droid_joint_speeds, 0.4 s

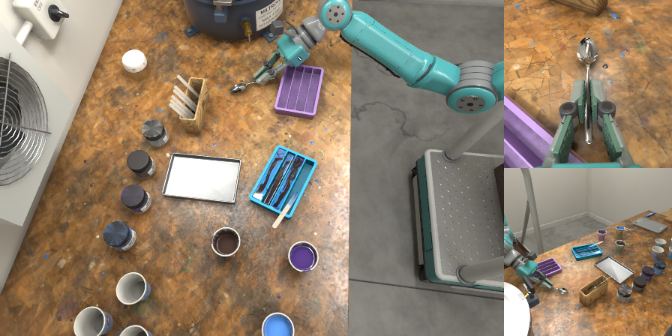R joints 13 36 79 37 -73 139, 1118 -58 18, 70 42 -57, 51 -86 0, 6. Camera 1029 523 719, 10 -41 -91, -99 -13 -5

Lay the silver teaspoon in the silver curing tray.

[-0.06, 0.04, 0.22, 0.00, -0.24, 0.12, 0.96]
